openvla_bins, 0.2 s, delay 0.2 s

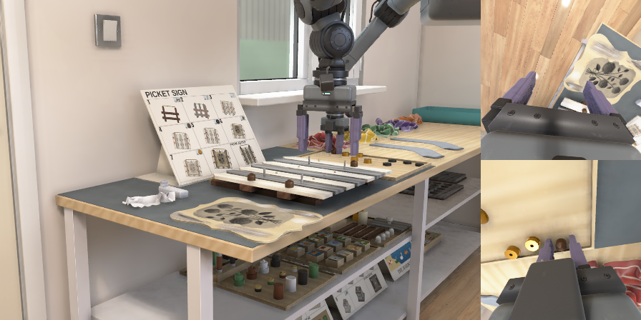R 350 -37 1998, 0 98 19, -78 -11 61, 33. L 175 -26 1066, 0 98 19, -91 -8 40, 94. Base. Camera 354, 0 -98 -19

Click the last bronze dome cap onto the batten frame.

128 128 128 128 128 128 31 128 128 128 128 128 128 255 128 128 128
